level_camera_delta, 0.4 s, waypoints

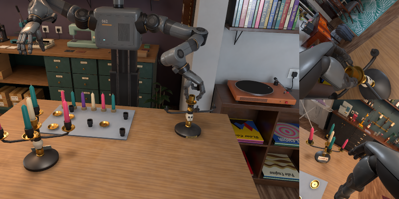R -534 302 1110, 11 98 -16, -18 -14 -97, 96, tips 17 -13 122, 29 106 123, 6 107 125, -18 107 121. L 231 492 1046, -1 100 -1, -99 -1 11, 35, tips 16 -20 124, 26 -72 125, 6 -72 125, -13 -40 67. Camera 1557, 2 44 90, 100 -3 0

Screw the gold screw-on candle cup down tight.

R500500500 L499500499502476500497t501497500i500499500r500500500
